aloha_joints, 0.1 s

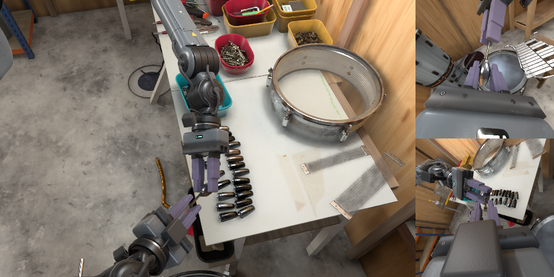R joints 60 52 -81 106 -22 12 93, 509 -42 313, 23 89 -40, 75 -43 -51, 16. L joints 60 47 -85 99 -19 13 -155, 526 21 284, 23 -89 -40, -87 0 -50, 26. Torso joints 663. Base. Camera 613 -285 939, -14 54 -83, 97 25 0
[1.051, 0.812, -1.479, 1.728, -0.327, 0.230, -2.706, 0.28, 1.047, 0.906, -1.414, 1.843, -0.385, 0.216, 1.632, 0.17, 0.663, 0.000, 0.000, 0.000]

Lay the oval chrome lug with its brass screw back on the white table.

[1.052, 0.812, -1.478, 1.727, -0.328, 0.230, -2.706, 0.00, 1.089, 0.910, -1.472, 1.844, -0.350, 0.222, 1.175, 0.17, 0.663, 0.000, 0.000, 0.000]
